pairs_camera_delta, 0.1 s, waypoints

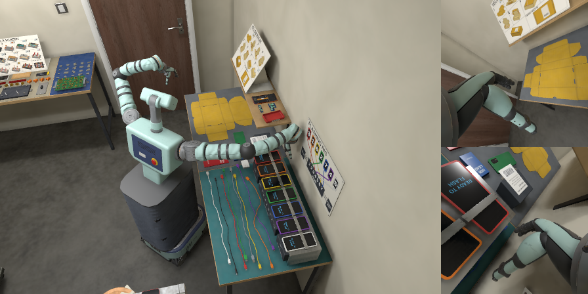R 407 40 1911, 14 91 40, -8 -39 92, 81, tips 12 -10 103, 18 87 105, 3 89 106. L -312 -431 2047, 3 67 74, -56 63 -54, 81, tips 13 10 103, 18 -89 104, 3 -90 105. Base. Camera 1635, -3 -67 -75

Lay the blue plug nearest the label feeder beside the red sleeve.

R: position x=+1 y=+25 z=+28 rotation rx=+0.4 ry=+0.3 rz=-0.3 thumb thumb_x=+0 thumb_y=+0 thumb_z=+0 index index_x=+0 index_y=+2 index_z=+0 middle middle_x=+0 middle_y=-1 middle_z=+0 | L: position x=+0 y=+0 z=+0 rotation rx=+0.0 ry=+0.0 rz=+0.0 | base forward=+0 left=+0 turn_left=+0.0
